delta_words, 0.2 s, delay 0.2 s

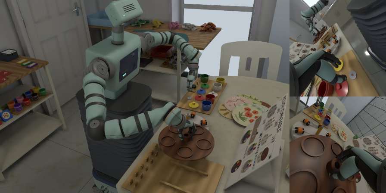R 133 757 848, 0 100 -1, 86 1 52, 30, tips 13 18 104, 20 61 105, 4 60 105. L 226 801 1342, 0 100 0, 25 0 97, 32, tips 12 -17 104, 20 -61 105, 5 -61 105. Base. Camera 1637, -4 53 85, 100 7 0

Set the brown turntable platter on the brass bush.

R right 18 up 14 away 96 tipaway 0 close 15t503529489i498483495m501487495 L right 0t500500500i500500500m500500500 B500500500
